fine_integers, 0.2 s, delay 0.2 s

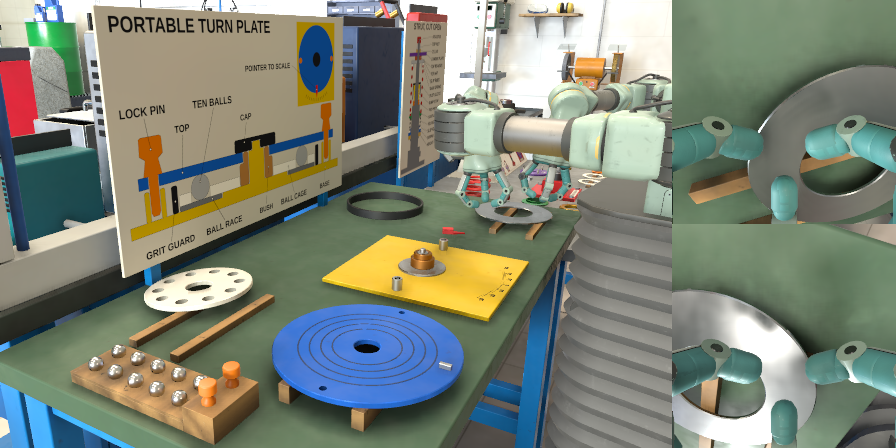R 404 -230 38, 9 15 -98, -99 8 -8, 32, tips 0 -24 133, 20 12 132, -20 12 132. L 489 -105 37, -10 -15 -98, 44 -89 9, 32, tips 0 24 133, 21 -11 132, -21 -12 133. Base. Camera -100 1143 424, 61 -73 -31, -76 -65 1
40351,-23046,3813,-20213,21745,691,3174,0,-2420,13256,2046,1195,13229,-2049,1194,13229,48900,-10526,3705,29346,6770,-1943,3151,0,2390,13288,2055,-1136,13209,-2080,-1176,13289,0,0,0

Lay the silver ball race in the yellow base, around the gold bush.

40343,-22508,1358,-20215,21750,687,3182,0,-2386,13294,2011,1232,13226,-2012,1232,13226,48599,-10573,1382,29348,6775,-1945,3194,0,2433,13289,2085,-1143,13224,-2085,-1217,13333,0,0,0
